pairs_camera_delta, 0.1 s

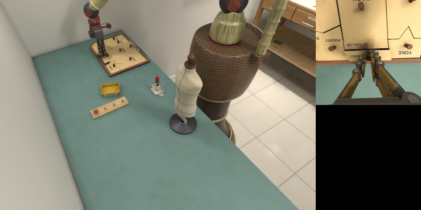R -361 -336 1365, 2 66 75, 53 63 -57, 12. Base. Camera 852, -1 -66 -75

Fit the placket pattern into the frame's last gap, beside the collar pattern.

position x=+0 y=+1 z=+2 rotation rx=-0.1 ry=+0.0 rz=+0.0 grip=-5 | base forward=+0 left=+0 turn_left=+0.0
